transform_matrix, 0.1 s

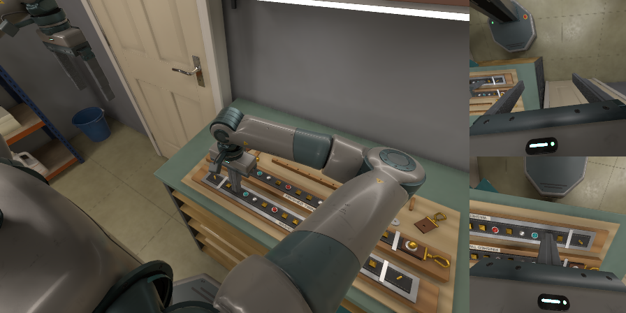R 452 -34 57, 1 0 -100, 7 100 0, 0. L 400 398 333, 0 0 -100, 0 100 0, 128. Base. Camera 118 -285 666, 54 39 -74, 51 -86 -8
right matrix: -0.998 0.068 0.006 0.452 0.068 0.998 0.005 -0.034 -0.006 0.005 -1.000 0.057; gripper: 0.000
left matrix: -1.000 0.002 -0.002 0.400 0.002 1.000 -0.004 0.398 0.002 -0.004 -1.000 0.333; gripper: 0.128
base: 0.000 0.000 0.000

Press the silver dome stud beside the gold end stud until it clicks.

right matrix: -0.998 0.069 -0.001 0.452 0.069 0.998 0.002 -0.043 0.001 0.002 -1.000 0.060
left matrix: -1.000 0.002 -0.003 0.403 0.002 1.000 -0.004 0.398 0.003 -0.004 -1.000 0.333
